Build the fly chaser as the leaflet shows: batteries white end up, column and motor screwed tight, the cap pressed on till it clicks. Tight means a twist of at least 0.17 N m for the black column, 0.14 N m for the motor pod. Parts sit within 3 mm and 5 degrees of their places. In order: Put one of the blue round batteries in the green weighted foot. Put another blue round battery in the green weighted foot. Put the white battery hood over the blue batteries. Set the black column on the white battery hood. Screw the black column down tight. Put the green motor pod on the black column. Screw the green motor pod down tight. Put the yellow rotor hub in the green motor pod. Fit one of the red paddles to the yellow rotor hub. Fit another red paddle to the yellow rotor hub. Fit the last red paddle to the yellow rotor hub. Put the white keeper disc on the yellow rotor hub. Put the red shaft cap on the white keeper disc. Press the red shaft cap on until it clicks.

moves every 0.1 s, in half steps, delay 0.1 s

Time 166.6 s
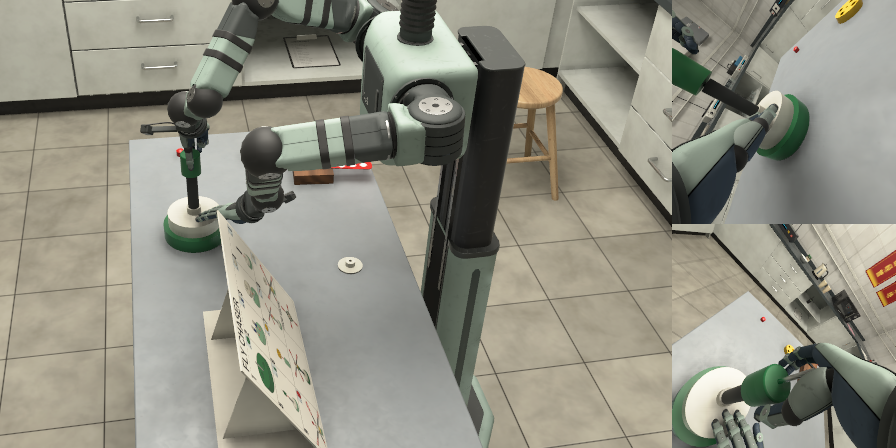C538 R430769652500600500504500600056t513505605i520573605m505573605r492534554e466675651 L453812635494600503581507442025t547413562i523380582m504371585r485378582e476712571

R498502502500494500500 Lm498524519
R498502502500474500500
R500500504500450500500 Lm498525519
R500498504498422500500
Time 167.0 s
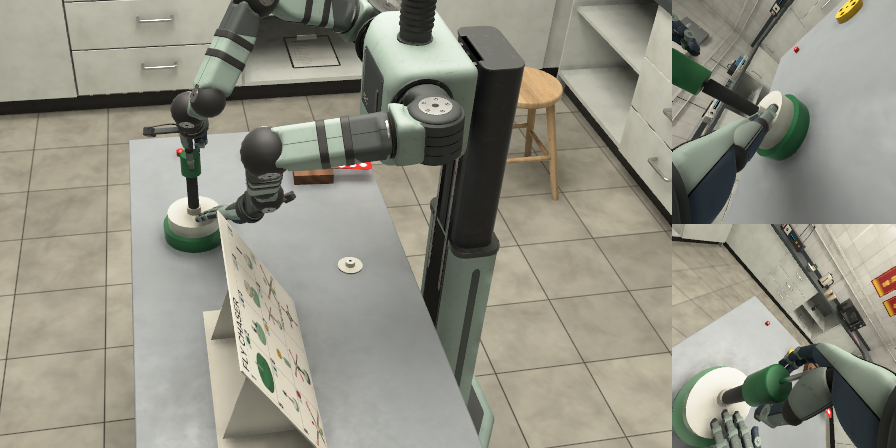C538 R429769652500600500491500600056t513505605i520573605m506573605r492534555e466674651 L453812635494600503581507442025t547413562i523380582m504371586r485378582e476712571

R497500506498402500500
R497500506498392500500
R496500504498392500500e506460545
R496500502498392500500
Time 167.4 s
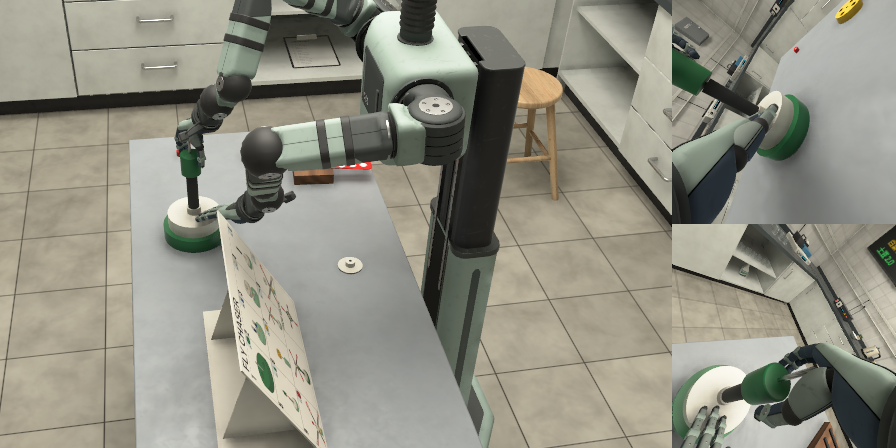C538 R429769653501600500429500570056t513505605i520573605m506573605r492534555e470664656 L453811635494600503581507442025t547413562i523380582m503371586r485378582e476712571

R494500501498394502500
R494500499498402502500 Lm498525518
R494500499498408502500e493486594
R494500499498412502500
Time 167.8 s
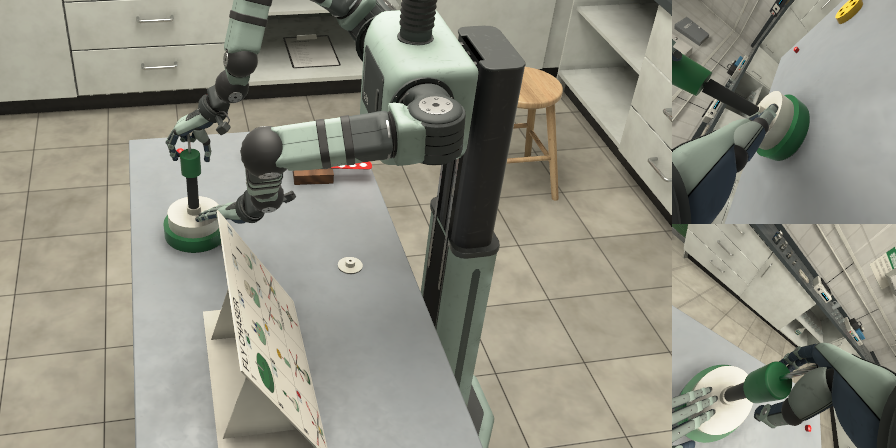C538 R428769652500600500400500504056t513505605i520573605m506573605r492534555e469658671 L453811635494600503581507442025t547413562i523380582m503371586r485378582e476712571

R494498499498412502500
R494498499500410500500
R494498497500402500500 Lm498525519
R496500496498394500500
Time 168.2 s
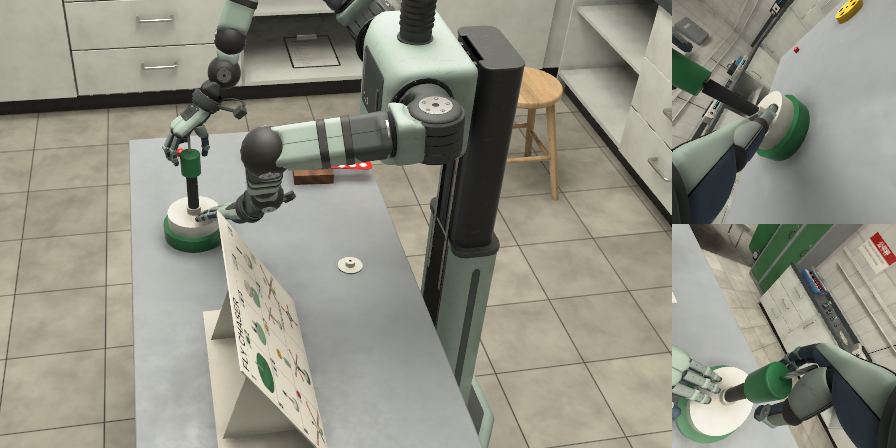C538 R428769652500600501417500444056t513505605i520573605m506573605r492534555e468659691 L453811635494600503581507442025t547413562i523380582m503372586r485378582e476712571

R497500494498388500500
R499500494498388500500 Lm499525519
R499500494500390500500
R500502496500390500500
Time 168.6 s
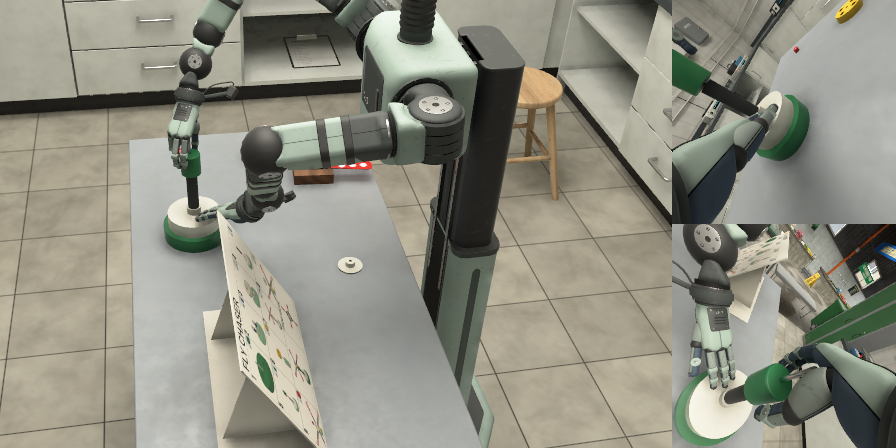C538 R427769651500600500482500402056t513505605i520573605m506573605r492534555e465665698 L453812635494600503581507442025t547413562i523380582m503371585r485378582e476712571

R502502496500390500500
R504500496500390500500
R504500496500392500500
R506500497500392500500
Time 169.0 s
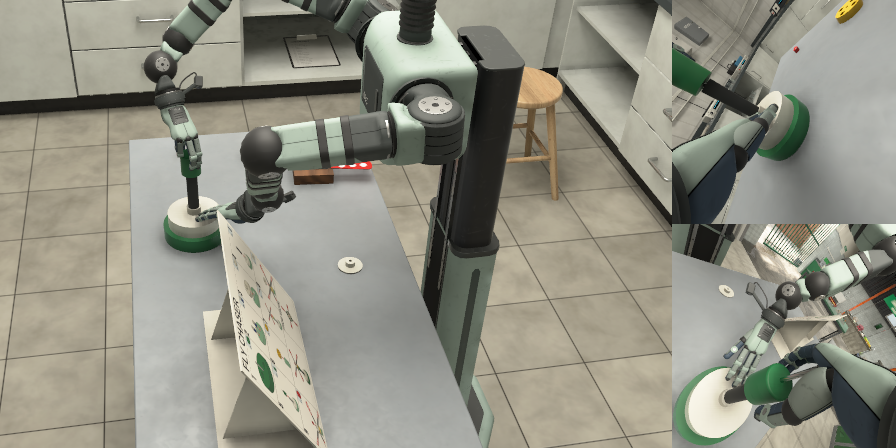C538 R427769650499600500557500418056t513505605i520573605m506573605r492534555e459674690 L453812635494600503581507442025t547413562i523380582m503371585r485378582e476712571

R506502499500392498500 Lm499525520
R506502499500392498500
R506500501500390500500
R506500501500398500500
